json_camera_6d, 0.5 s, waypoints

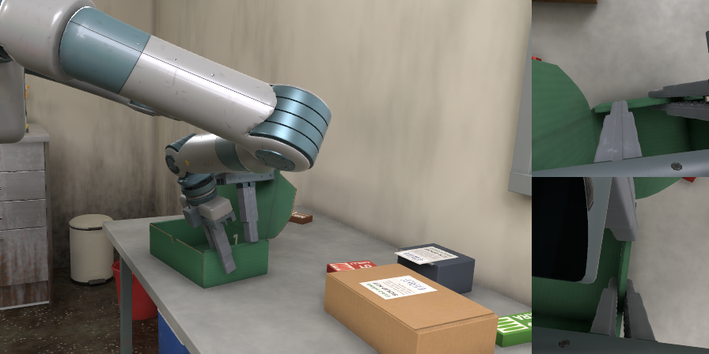R -83 186 1116, 26 88 40, 60 18 -78, 9. L -32 129 1151, 11 99 -2, -79 8 -60, 0. Base. Camera 434, 4 -98 -19
{"right": {"position": [-0.083, 0.186, 1.116], "rotation": [0.755, -0.442, 0.485, 0.603, 0.175, -0.778], "gripper": 0.009}, "left": {"position": [-0.032, 0.129, 1.151], "rotation": [0.598, -0.084, -0.797, -0.794, 0.076, -0.604], "gripper": 0.000}, "base": [0.000, 0.000, 0.000]}

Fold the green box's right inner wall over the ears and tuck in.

{"right": {"position": [-0.083, 0.187, 1.117], "rotation": [0.755, -0.441, 0.485, 0.603, 0.178, -0.777], "gripper": 0.008}, "left": {"position": [-0.033, 0.152, 1.156], "rotation": [0.601, -0.084, -0.795, -0.792, 0.075, -0.606], "gripper": 0.000}, "base": [0.000, 0.000, 0.000]}
